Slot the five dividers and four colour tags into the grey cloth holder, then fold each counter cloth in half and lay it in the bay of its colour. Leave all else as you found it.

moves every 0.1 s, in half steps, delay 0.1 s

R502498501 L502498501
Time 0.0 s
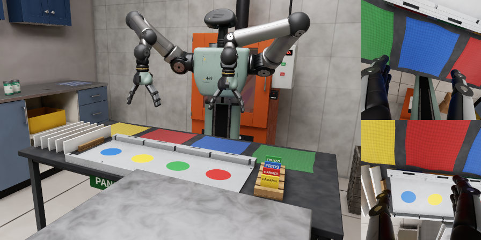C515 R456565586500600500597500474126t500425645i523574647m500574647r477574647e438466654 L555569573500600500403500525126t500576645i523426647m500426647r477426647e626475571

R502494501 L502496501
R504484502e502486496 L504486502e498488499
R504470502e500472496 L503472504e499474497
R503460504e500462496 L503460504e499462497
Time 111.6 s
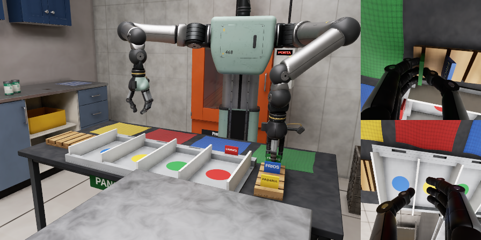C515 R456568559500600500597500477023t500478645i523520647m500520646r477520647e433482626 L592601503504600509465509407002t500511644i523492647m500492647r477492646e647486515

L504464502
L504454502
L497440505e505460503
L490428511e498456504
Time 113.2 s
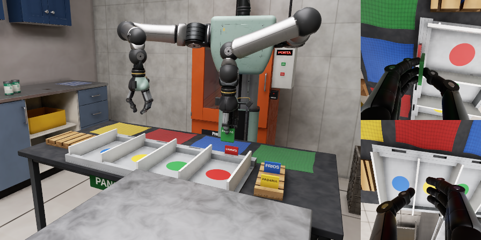C515 R456568559500600500597500477023t500478645i523520647m500520646r477520647e433481626 L549583530505600509460510409002t500511644i523492647m500492647r477492646e613478517

L429498550501502503500
L429500550500504500500
L427500549
L427500549499502502500
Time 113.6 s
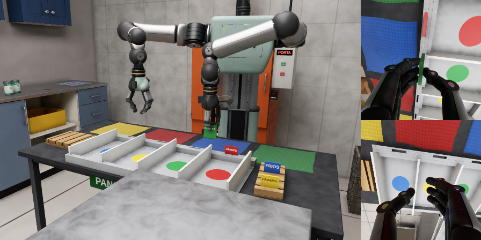C515 R456568559500600500597500477023t500478645i523520647m500520646r477520647e433481626 L532583541505599509458510410002t500511644i523492647m500492647r477492646e596481522

L436512545
L452532535499502502500
L473544520
L492546507
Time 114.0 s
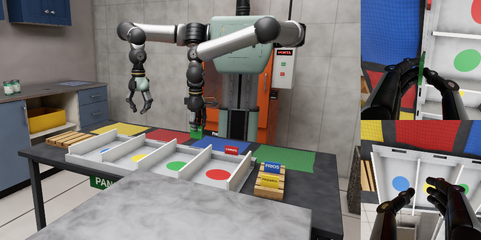C515 R456568560500600500597500477023t500478645i523520647m500520646r477520647e433481626 L519588549505600509457510410002t500511644i523492647m500492647r477492646e583485531

L502536501
L504526502
L501514503
L502504501500500500500
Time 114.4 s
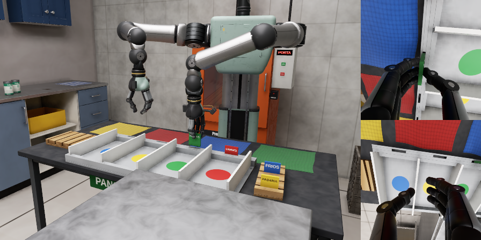C515 R456568559500600500597500477023t500478645i523520647m500520646r477520647e433481626 L518596549505600509457510410002t500511644i523492647m500492647r477492646e580490533

hold
hold
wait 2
L504500502
L504500502501500498500
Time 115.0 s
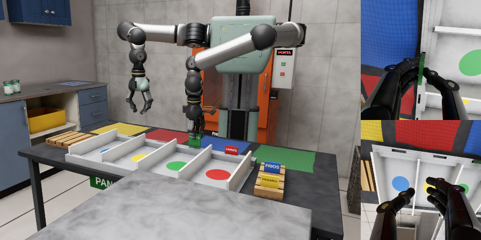C515 R456568559500600500597500476023t500478645i523520647m500520646r477520647e433481626 L518596549505600509457510410002t500511644i523492647m500492647r477492646e580491533

L504500500
L504504502
L502506501
L502506501
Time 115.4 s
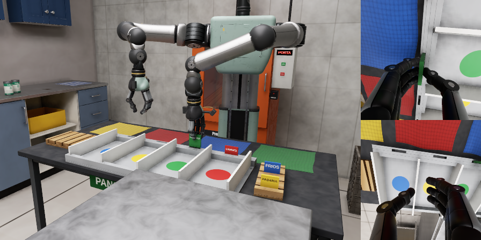C515 R456568559500600500597500477023t500478645i523520647m500520646r477520647e433481626 L518597549506599509457511410002t500511644i523492647m500492647r477492646e579491533

L504506502
L504506502
L502506501
hold
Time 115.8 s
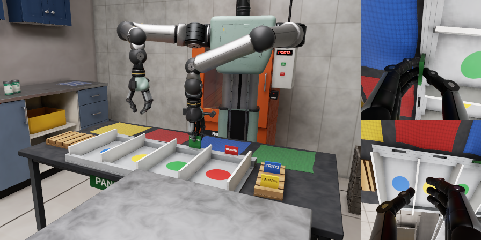C515 R456568560500600500597500477023t500478645i523520647m500520646r477520647e433481626 L518599549506599509457511410002t500511644i523492647m500492647r477492646e579492533

hold
hold
L504502502
L504508502
L504510502t500470481i500519490m500519490
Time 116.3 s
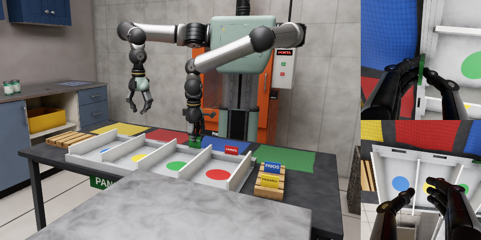C515 R456568559500600500597500477023t500478645i523520647m500520646r477520647e433481626 L518599549506599509457511410002t500511644i523492647m500492647r477492646e579493534

L502508501
L502508501
L504510502
L504508502
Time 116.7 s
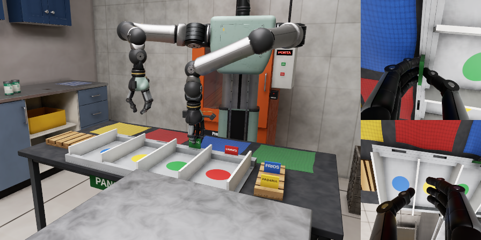C515 R456568560500600500597500477023t500478645i523520647m500520646r477520647e433481626 L518602549506599509457511410002t500511644i523492646m500492646r477492646e579495534

L502508501
L504508502
L504508502
hold
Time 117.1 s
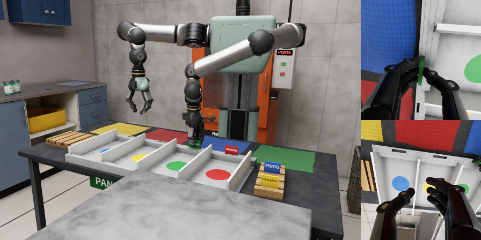C515 R456568560500600500597500477023t500478645i523520647m500520646r477520647e433481626 L518604549506599509457511410001t500511644i523492646m500492646r477492646e578496535

hold
hold
L504504502t500484493i500510496m500510496r500509497
L504500502t500501500i500501500m500501500r500501500
Li500499500m500499500r500499500
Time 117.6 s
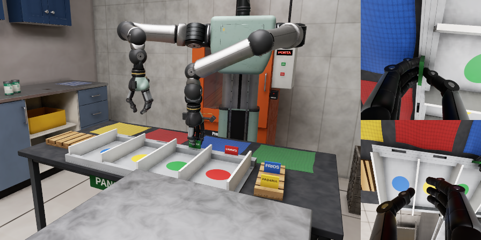C515 R456568560500600500597500477023t500478645i523520647m500520646r477520647e433481626 L518604549505599509457511410002t500511644i523491647m500491647r477491647e578496535

hold
L504500502t500500499i500499499m500499499r500499499
Le491494505
Lt500504500i500495500m500495500r500495500
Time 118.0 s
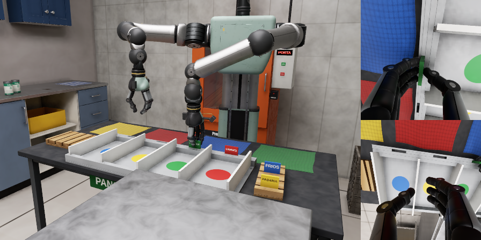C515 R456568559500600500597500477023t500478645i523520647m500520646r477520647e433481626 L518604549506599509457511410006t500513644i523490646m500489646r477489646e578496535

Lt500510500i500490500m500489500r500489500
Lt500510500m500491500r500491500
Lt500506500m500495500r500495500
Lt500502500
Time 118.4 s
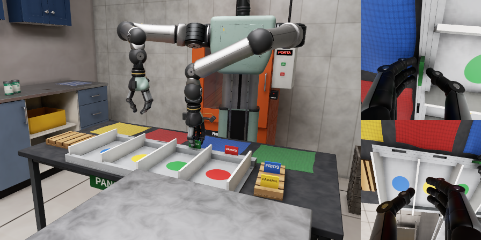C515 R456568559500600500597500477023t500478645i523520647m500520646r477520647e433481626 L518604549506599509457511410023t500521644i523481646m500481646r477481646e578495535

L504488502
L504478502
L502468501
L504460502
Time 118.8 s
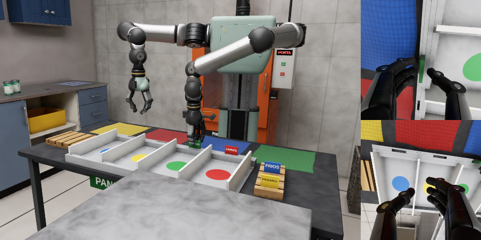C515 R456568559500600500597500477023t500478645i523520647m500520646r477520647e433481626 L518601549505599509457511410024t500522644i523480646m500480646r477480646e579493534

L511446496
L520440487
L538456467500498500500
L559480451
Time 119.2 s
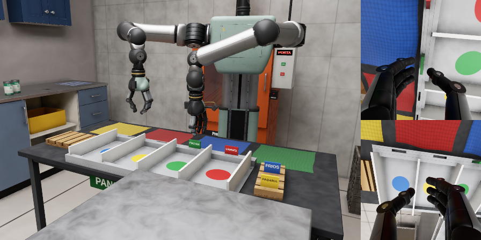C515 R456568560500600500597500477023t500478645i523520647m500520646r477520647e433481626 L521590547505599509457510410024t500522644i523480646m500480646r477480646e582487531

L568494442500498500500
L569498440500498500500
L568498442500496500500
L570498443
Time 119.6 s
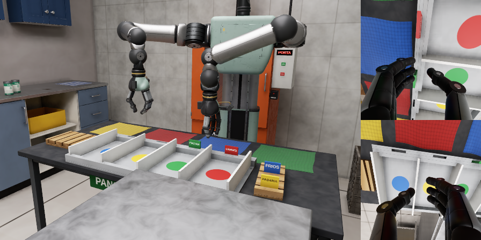C515 R456568559500600500597500477023t500478645i523520647m500520646r477520647e433481626 L537589532505599509459510409024t500522644i523480646m500480646r477480646e599483521

L570498443500498500500
L568498442498498499500
L569498440498498499500e557488483
L568498442500498500500e555486487
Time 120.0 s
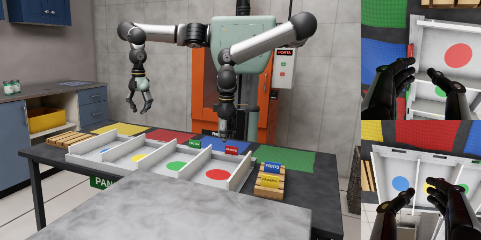C515 R456568559500600500597500477023t500478645i523520647m500520646r477520647e433481626 L550589521505600509461510409024t500522644i523480646m500480646r477480646e610482517

L568498442500496500500e557488488
L568498442e554492490
L568500442499498502500e552492494
L568500442499498502500
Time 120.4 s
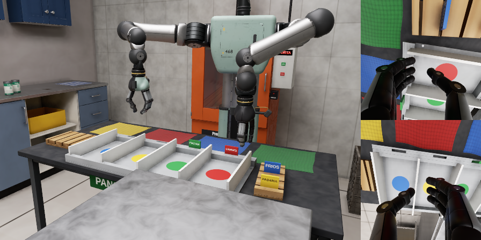C515 R456568559500600500597500476023t500478645i523520647m500520646r477520647e433481626 L565589508504600509463510408024t500522644i523480646m500480646r477480646e623479515

L568498442498496499500
L568498442
L567506444500498500500
L559514451499498502500
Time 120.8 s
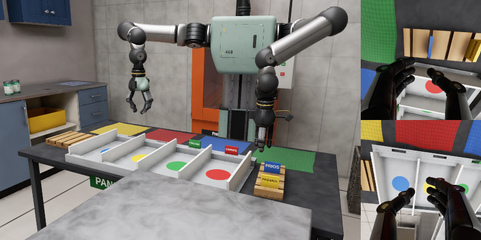C515 R456568559500600500597500477023t500478645i523520647m500520646r477520647e433481626 L580589495504600508464509407024t500522644i523480646m500480646r477480646e634478514

L540530468
L518544486
L505540498
L502528501
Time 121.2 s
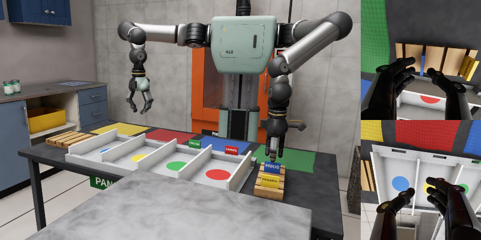C515 R456568559500600500597500477023t500478645i523520647m500520646r477520647e433481626 L587596489504600509465509407024t500522644i523480646m500480646r477480646e638482514

L501522503
L501520503
L502520501
L502516501
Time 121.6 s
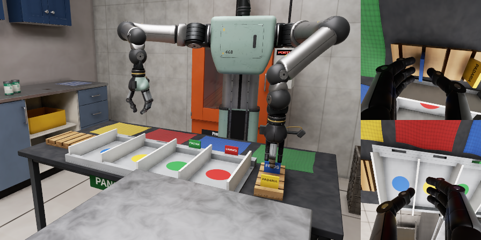C515 R456568560500600500597500476023t500478645i523520647m500520646r477520647e433481626 L587602489504600508465509407024t500522644i523480646m500480646r477480646e637485514

L501508503
hold
hold
hold
Lt500498500i500503500m500503500r500503500
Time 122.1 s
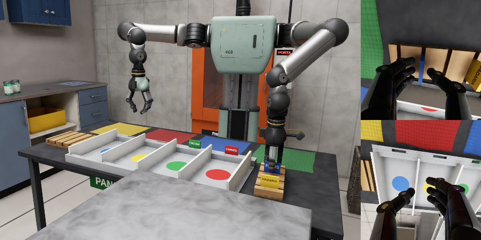C515 R456568560500600500597500477023t500478645i523520647m500520646r477520647e433481626 L587603489504600508465509407024t500522644i523480646m500480646r477480646e636487514

Lt500496500i500504500m500504500r500504500
Li500504500m500504500r500504500
Lt500496500i500504500m500504500r500504500
Lt500497500i500504500m500504500r500504500
Lt500497500i500504500m500504500r500504500
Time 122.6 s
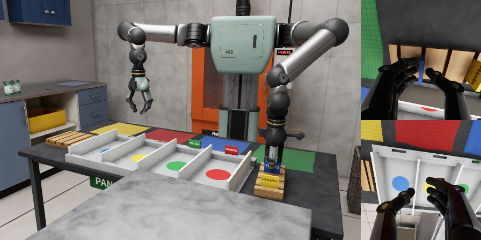C515 R456568559500600500597500477023t500478645i523520647m500520646r477520647e433481626 L587603489504600508465509407017t500519644i523484646m500485646r477484646e636487514

Lt500497500i500504500m500504500r500504500
Lt500497500i500504500m500505500r500504500
Lt500497500i500504500m500505500r500504500
Lt500497501i500504500m500505500r500504500
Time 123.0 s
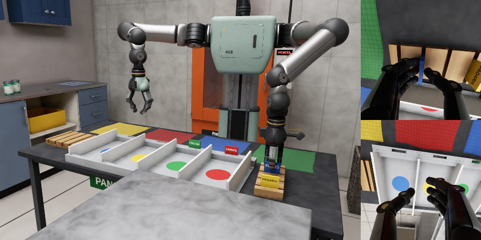C515 R456568559500600500597500477023t500478645i523520647m500520646r477520647e433481626 L587603489504600508465509407009t500515644i523488646m500489646r477489646e636487514

Lt500501501i500504500m500501500r500504500
Li500505500m500499500r500505500
Lt500494498i500502499m500504499r500502499
Lt500480491i500508496m500511496r500508496
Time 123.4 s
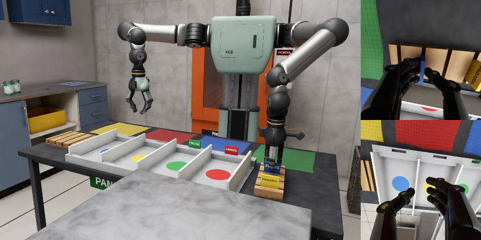C515 R456568560500600500597500477023t500478645i523520647m500520646r477520647e433481626 L587603489504600508465509407007t500516645i523492647m500491647r477492647e636487514

Lt500470483i500513493m500516493r500514493
Lt500468480i500516492m500518491r500517491
Li500517492
hold
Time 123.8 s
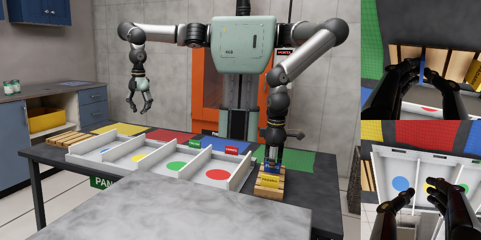C515 R456568559500600500597500477023t500478645i523520647m500520646r477520647e433481626 L587603489504600508465509407002t500512644i523493646m500493647r477493646e636487514

hold
L502492501
L502484501
L502478501
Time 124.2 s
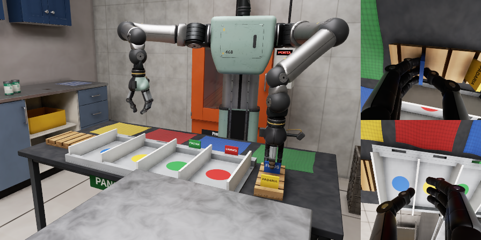C515 R456568559500600500597500477023t500478645i523520647m500520646r477520647e433481626 L587603489504600508465509407002t500512644i523493646m500493647r477493646e636487514

L502476501
L504472502
L504468502
L504456502
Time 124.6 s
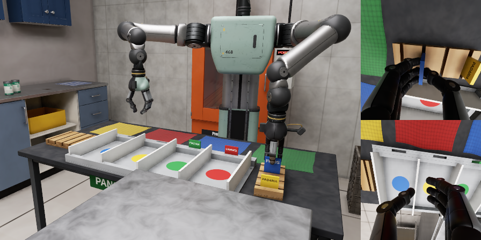C515 R456568559500600500597500477023t500478645i523520647m500520646r477520647e433481626 L587598489504600508465509407002t500512644i523493646m500493647r477493646e638484514

L504446502e501464503
L504446502
L502452501t500470482i500517491m500519490
L501466503
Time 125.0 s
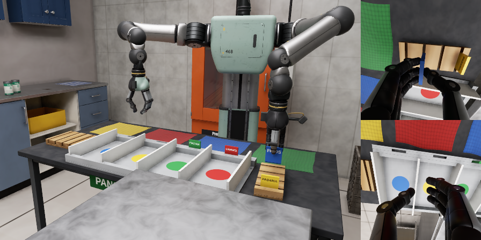C515 R456568559500600500597500476023t500478645i523520647m500520646r477520647e433481626 L587588489503600508465509407002t500512644i523493646m500493647r477493646e640476514

L504476502
L504488502
hold
hold
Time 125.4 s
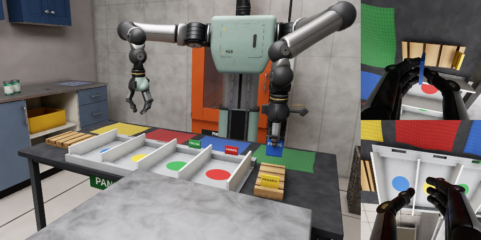C515 R456568559500600500597500477023t500478645i523520647m500520646r477520647e433481626 L587582489503600508465509407002t500512644i523493646m500493646r477493646e641473515

hold
B500497497
B500489486
B501477471
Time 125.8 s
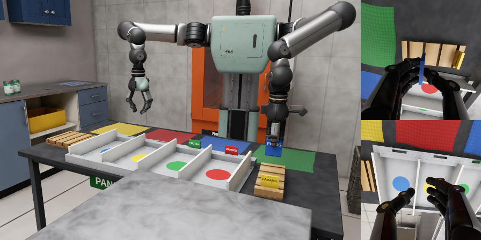C515 R455568560500600500597500476023t500478645i523520647m500520646r477520647e432481627 L585582489503600508464509407002t500512644i523493646m500493646r477493646e640473515

B501465457
L488496506499500497500 B500455446
B500448438
B500444432
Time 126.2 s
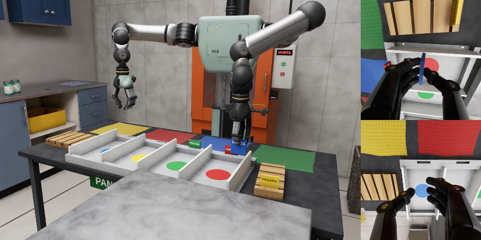C515 R430568583500600500593500462023t500478645i523520647m500520646r477520647e419481649 L549582494505600508452509413002t500512644i523493646m500493646r477493646e612473512

B499442429
B499444431
B499450437
B500457446
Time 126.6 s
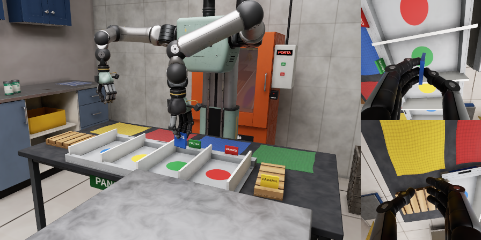C515 R399568623500600500583499444023t500478645i523520647m500520646r477520647e402481689 L497582511507600506435509425002t500512644i523493646m500493646r477493646e562473515

B500465457
B501476470
B500488485
hold
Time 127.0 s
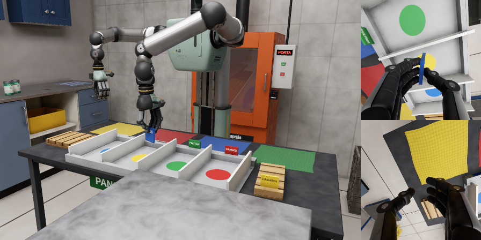C515 R386568648500600499576499435023t500478645i523520647m500520646r477520647e396481716 L470582525508600505426509433002t500512644i523493646m500493646r477493646e532473522

hold
hold
hold
hold
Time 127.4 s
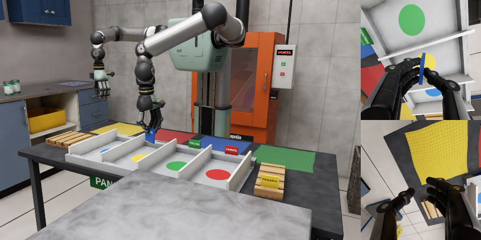C515 R387568647500600500576500435023t500478645i523520647m500520646r477520647e396481717 L472582524507600506426509433002t500512644i523493646m500493646r477493646e531473523

Lt500471483m500520490r500518491
hold
hold
L501498507500498500500
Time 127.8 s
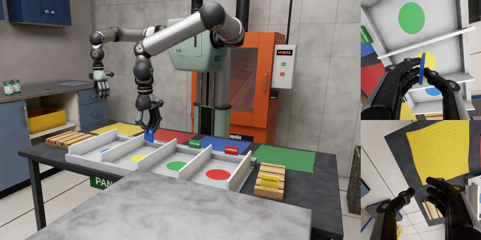C515 R386568648500600500576500434023t500478645i523520647m500520646r477520647e396481718 L470582525507600505426509433002t500512644i523493646m500493646r477493646e530473523

L494498522500496500500
L486498538500494500500
R501500503 L480498550500492500500
L474498563500490500500
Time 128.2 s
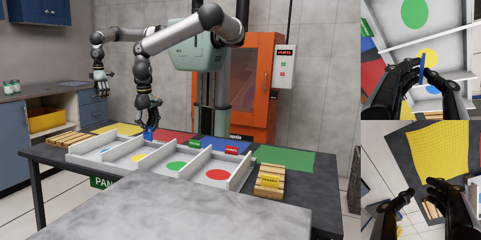C515 R386568648500600500576500435023t500478645i523520647m500520646r477520647e396481718 L468582531507600506429509430002t500512644i523493646m500493646r477493646e528474524

L470500572502488501500
L467498577502486501500
L468498580500486500500
L469498578500486500500
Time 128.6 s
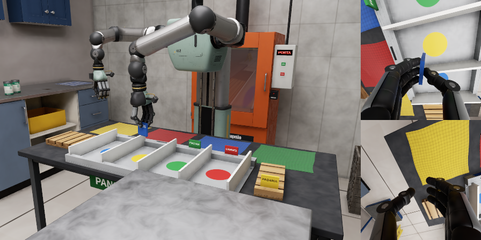C515 R386568648500600500576500435023t500478645i523520647m500520646r477520647e396481718 L460582547506600507436509424002t500512644i523493646m500493646r477493646e521476527

L469498578502486501500e454506531
L467500577502486501500e452508535
L468498576500486500500
L470498576500486500500
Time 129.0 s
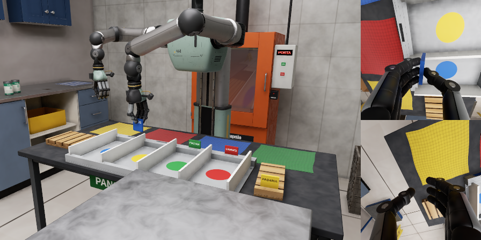C515 R386568648500600500576500435023t500478645i523520647m500520646r477520647e396481718 L452582564506600508444510418002t500512644i523493646m500493646r477493646e512478533

L468498576502486501500
L469500578502486501500
L471504575502486501500
L478524554500490500500
